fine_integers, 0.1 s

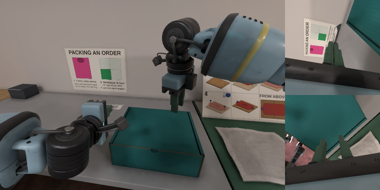R 615 -113 192, 16 -11 -98, 77 -61 19, 30. L 632 117 169, 98 -9 -15, -15 1 -99, 0. Base. Head 0 24. Camera 251 0 391, 91 0 -41, 0 -100 0
61497,-11293,19229,26759,12918,1470,3007,63215,11724,16904,-12712,13909,-12007,11,0,0,0,2,4193

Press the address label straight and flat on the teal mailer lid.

62484,-10433,19128,27883,10738,1913,3007,62318,8205,17030,-12638,14183,-12138,42,16,3,1,2,4195
